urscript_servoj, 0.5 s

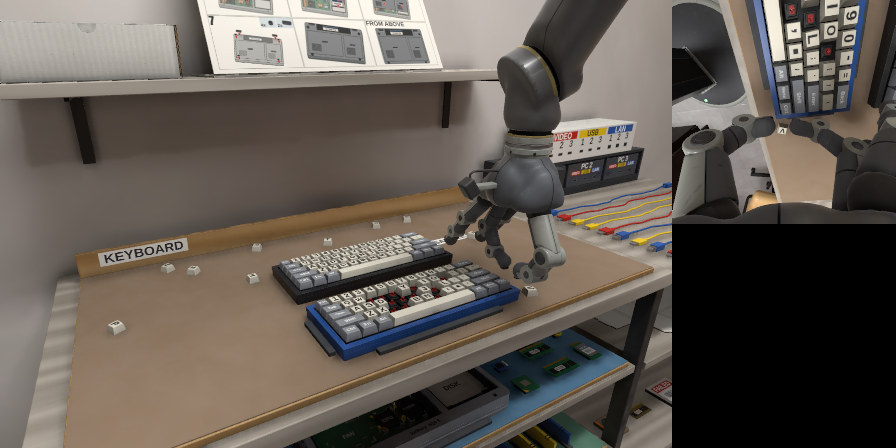R joints 51 17 13 127 -17 43 -12, 382 -260 60, 0 1 -100, 84 -54 0, 17, tips 0 -23 157, 30 121 159, 0 17 159, -30 120 161. Torso joints 685. Base. Camera 203 349 352, 61 -71 -35, -76 -65 -2
servoj([0.8849, 0.3001, 0.2216, 2.2135, -0.2928, 0.7452, -0.2113])
rq_move(227)
set_thumb([0.000, -0.023, 0.157])
set_index([0.030, 0.121, 0.159])
set_middle([0.000, 0.017, 0.159])
set_ring([-0.030, 0.120, 0.161])
set_torso([0.685])
set_base([0.000, 0.000, 0.0000])

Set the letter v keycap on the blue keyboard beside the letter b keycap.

servoj([0.9416, 0.3499, 0.1848, 2.2016, -0.2914, 0.6987, -0.0993])
rq_move(226)
set_thumb([0.000, -0.022, 0.157])
set_index([0.030, 0.124, 0.157])
set_middle([0.000, 0.019, 0.160])
set_ring([-0.030, 0.125, 0.157])
set_torso([0.686])
set_base([0.000, 0.000, 0.0003])
